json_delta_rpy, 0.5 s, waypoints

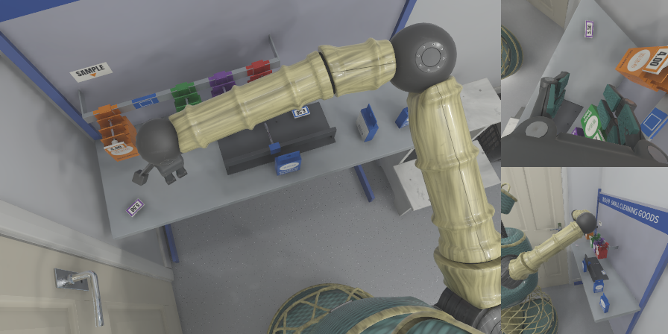R 668 225 226, 24 10 -96, 96 12 26, 62. Camera 257 143 1115, 33 -10 -94, -43 -90 -5

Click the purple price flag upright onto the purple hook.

{"arm": {"position": {"x": -1.3, "y": 77.7, "z": -72.4}, "rotation": {"roll": -14.5, "pitch": -3.8, "yaw": 48.4}}}
